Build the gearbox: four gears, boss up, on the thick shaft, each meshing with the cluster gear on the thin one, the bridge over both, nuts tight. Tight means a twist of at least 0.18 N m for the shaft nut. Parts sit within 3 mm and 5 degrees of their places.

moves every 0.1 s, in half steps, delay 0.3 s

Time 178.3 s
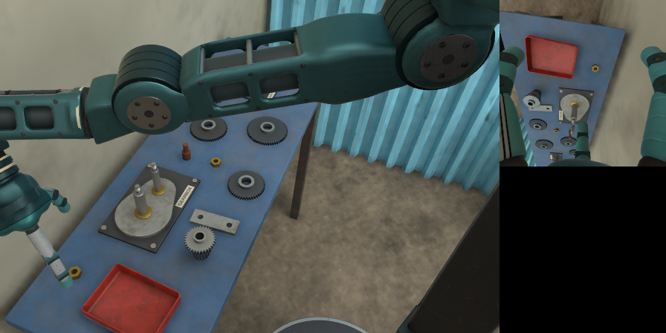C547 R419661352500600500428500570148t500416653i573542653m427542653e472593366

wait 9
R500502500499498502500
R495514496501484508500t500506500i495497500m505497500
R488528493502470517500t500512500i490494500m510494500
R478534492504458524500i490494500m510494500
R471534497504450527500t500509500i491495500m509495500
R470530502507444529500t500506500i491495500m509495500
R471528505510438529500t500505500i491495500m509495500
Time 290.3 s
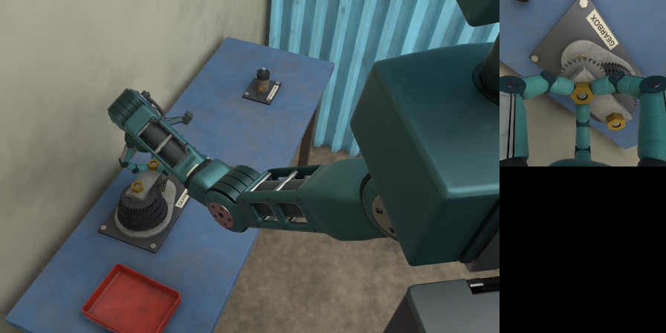C547 R451699430500600500493500400024t500479636i517510636m483510636e500652371

Rt500509494i487492490m513493490
Rt500515490i480488484m518489484
Rt500512493i484491489m515492489
R500500503500502500500t500511493
R499500502500518500500
R499500502500536500500t500512493i483490488m516491488
R499500502500546500500t500513491i482489485m518490485
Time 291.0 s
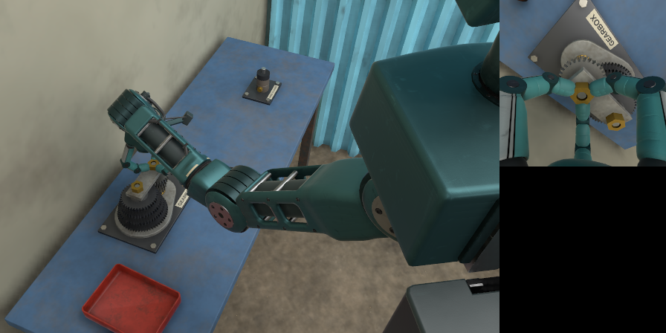C547 R451699430500600500493500400019t500481635i515509636m486508636e500652371

R499500502500548500500t500515490i480488483m520489483
R500500500500548500500t500515489i479487481m521488482
R500500500501548498500
R500500500501550498500
R502500501500546500500
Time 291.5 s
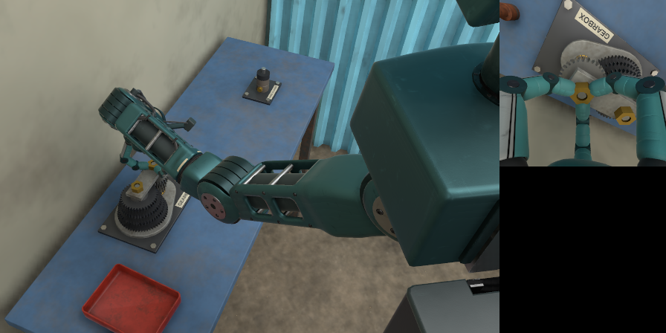C547 R450699430500600500462500408019t500481636i515509636m485508636e495646373

R502500501500532500500
hold
hold
R502502501
hold
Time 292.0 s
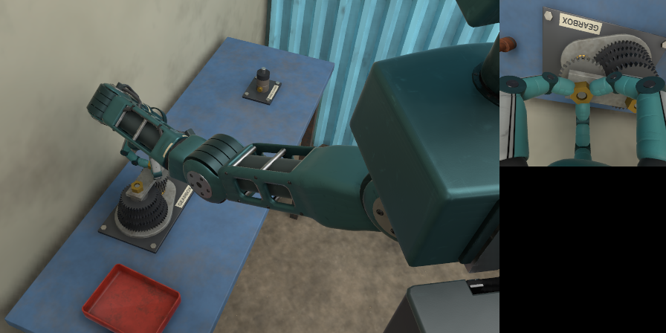C547 R450699430500600500435500424020t500480636i516509636m485509636e491638376

hold
R502500501t500513491i483490486m517490486
Rt500505497i493496496m506496496
R502498501t500499500i500500501m500500501
R502496501t500498500i501501500m499501500
R503484500t500497500i502501500m498501500
R503470497t500500499i500500499m500500499
R512456489500498500500t500497500i502501499m498501499
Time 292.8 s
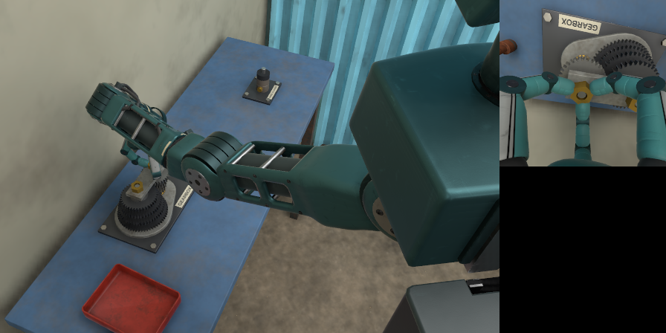C547 R451699430500600500434500425022t500479637i517510637m484509637e490638376

R518450481500492500500t500498500m497502500
R522456476500488500500t500492500i507504500m492505500
R522466476500484500500t500499500i503502500m497502500
R524478476498482499500t500495500i506504500m494504500
R526482474498482499500t500499500i502501500m498501500
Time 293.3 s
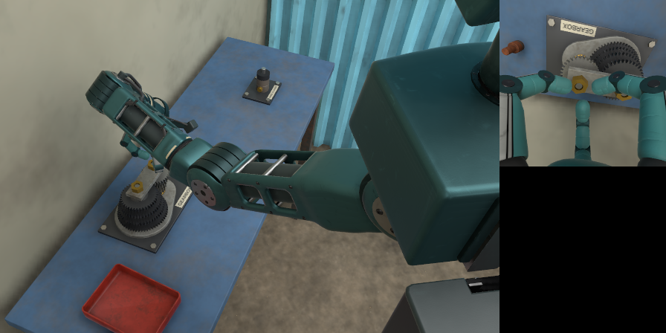C547 R454689427500600501437501423030t500475636i519511636m481511636e493644373

R527484473498482499500t500494501i506504501m494504501
R526484474500482500500t500499501i501501500m499501500
R523486475500486500500t500495502i506503503m495503503
R520488478t500496503i505503504m495503504
R513492487i505503504
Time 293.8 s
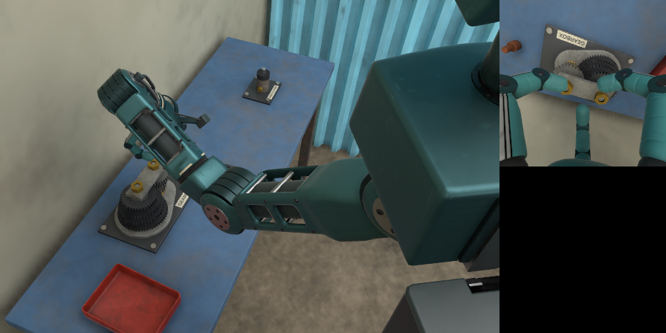C547 R460683421500600501450501414044t500469637i526515637m474515637e499653368

hold
R500500500t500499501
hold
hold
hold
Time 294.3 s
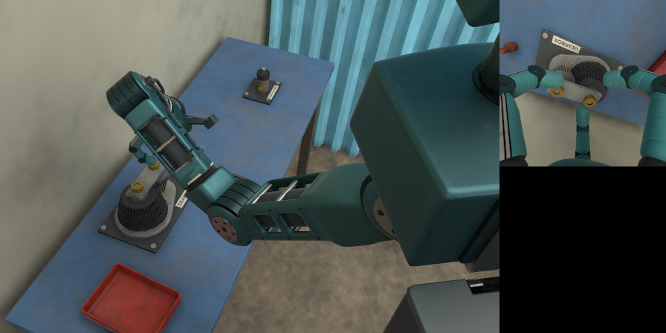C547 R463682417500600501452501412054t500465640i531518641m469518641e501656366

R501498498t500499501
hold
hold
hold
hold
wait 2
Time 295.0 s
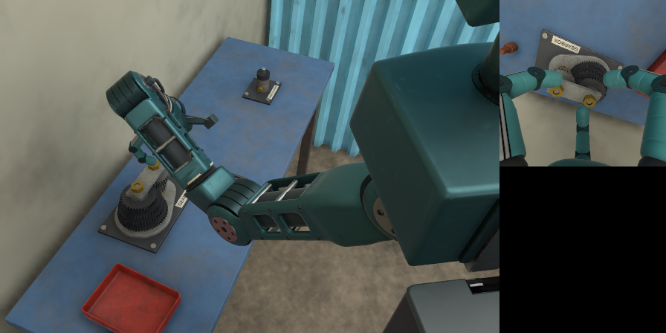C547 R463682417500600501452501412055t500464641i531518641m469518641e501656366

hold
hold
hold
hold
hold
